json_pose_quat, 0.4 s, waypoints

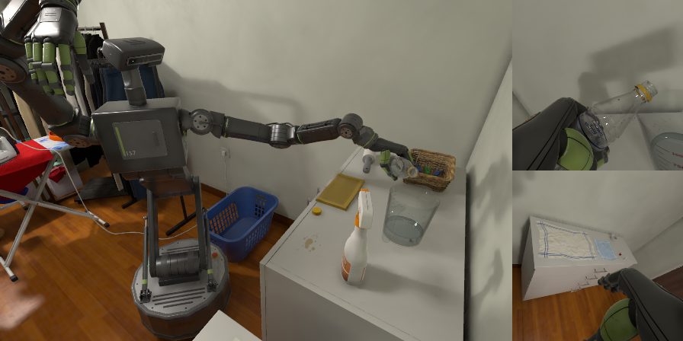R 426 9 467, 0 0 -100, 100 0 0, 96, tips 15 -12 123, 21 106 124, 4 106 125, -13 107 122, -28 104 102. L 411 833 131, 42 20 -88, -22 -93 -31, 15, tips 16 -31 121, 20 -65 124, 3 -58 124, -12 -63 121, -28 -86 110. Camera 1033 276 562, -86 13 -49, 17 99 -3
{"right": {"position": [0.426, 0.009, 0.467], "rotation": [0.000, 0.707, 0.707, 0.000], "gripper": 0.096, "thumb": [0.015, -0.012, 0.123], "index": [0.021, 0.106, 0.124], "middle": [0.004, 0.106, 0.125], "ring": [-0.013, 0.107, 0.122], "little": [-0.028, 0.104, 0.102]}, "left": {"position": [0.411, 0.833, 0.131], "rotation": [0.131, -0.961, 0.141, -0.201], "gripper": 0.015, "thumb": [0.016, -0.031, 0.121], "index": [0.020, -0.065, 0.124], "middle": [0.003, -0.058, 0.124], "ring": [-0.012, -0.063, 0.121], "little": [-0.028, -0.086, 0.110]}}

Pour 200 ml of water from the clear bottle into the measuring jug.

{"right": {"position": [0.427, 0.009, 0.467], "rotation": [0.000, 0.707, 0.707, 0.001]}, "left": {"position": [0.418, 0.831, 0.131], "rotation": [0.103, -0.928, 0.124, -0.335], "gripper": 0.001, "thumb": [0.020, -0.062, 0.109], "index": [0.020, -0.045, 0.118], "middle": [0.004, -0.049, 0.120], "ring": [-0.012, -0.060, 0.120]}}
